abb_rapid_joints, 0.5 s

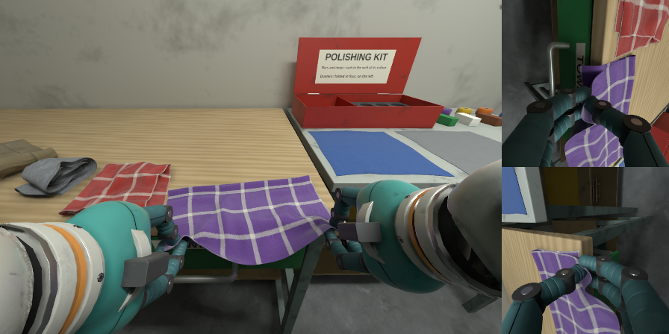R joints 73 49 -97 138 18 -92 -67, 369 -127 837, 63 0 -77, -77 -1 -63, 0, tips 0 -7 142, 12 1 144, -12 3 144. L joints 83 40 -109 140 -159 97 129, 339 105 842, 65 0 -76, 76 0 65, 0, tips 0 5 146, 12 -2 147, -12 -3 148. Torso joints 481. Base. Head 0 33. Camera 197 0 1056, 84 0 -54, 0 -100 0
T_ROB_R: MoveAbsJ [72.7,49.2,-97.0,138.0,17.9,-91.5,-66.7], vmax, fine, tool0;
T_ROB_R: g_MoveTo 0.0;
T_ROB_R: Set_thumb [0.0,-6.8,141.7];
T_ROB_R: Set_index [11.5,0.8,143.5];
T_ROB_R: Set_middle [-11.5,3.0,144.1];
T_ROB_L: MoveAbsJ [83.3,39.5,-108.5,140.4,-159.3,97.4,128.8], vmax, fine, tool0;
T_ROB_L: g_MoveTo 0.0;
T_ROB_L: Set_thumb [0.0,5.5,145.6];
T_ROB_L: Set_index [11.5,-2.0,147.1];
T_ROB_L: Set_middle [-11.5,-2.8,147.5];
Set_torso [480.7];
Set_base [0.0,0.0,0.0];
Set_head [0.0,33.0];

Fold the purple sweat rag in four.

T_ROB_R: MoveAbsJ [77.8,52.7,-91.9,139.8,28.3,-89.8,-69.5], vmax, fine, tool0;
T_ROB_R: Set_thumb [0.0,5.2,135.5];
T_ROB_R: Set_index [11.5,-7.8,139.2];
T_ROB_R: Set_middle [-11.5,-7.8,138.9];
T_ROB_L: MoveAbsJ [89.1,45.7,-104.2,141.0,-151.1,91.3,124.6], vmax, fine, tool0;
T_ROB_L: Set_thumb [0.0,-16.9,132.6];
T_ROB_L: Set_index [11.5,15.6,137.5];
T_ROB_L: Set_middle [-11.5,16.0,137.4];
